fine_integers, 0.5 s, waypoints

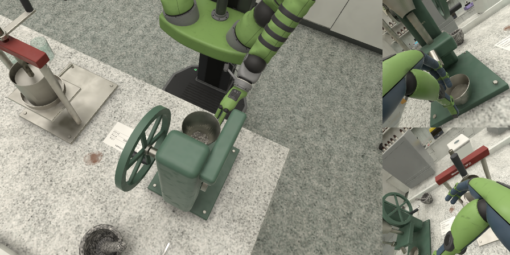R 523 -266 462, 22 84 -49, 91 -36 -21, 118, tips 15 -28 141, 23 110 144, 6 110 144. L 558 257 103, 34 -2 -94, -94 6 -34, 40, tips 15 -13 146, 23 -68 144, 6 -68 144. Camera 1059 346 989, -43 -17 -89, -46 89 5
52293,-26648,46221,-19208,-11391,-9255,11810,1507,-2774,14082,2316,11016,14384,617,11043,14375,55786,25747,10297,-19721,20957,-3734,4032,1490,-1305,14636,2297,-6841,14407,648,-6832,14391

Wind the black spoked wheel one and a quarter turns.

52242,-26669,46240,-19210,-11398,-9267,11810,1507,-2774,14083,2316,11015,14384,617,11042,14376,57014,25555,8870,-19564,20810,-3972,2938,1490,-1805,14636,2297,-6241,14407,648,-6332,14391
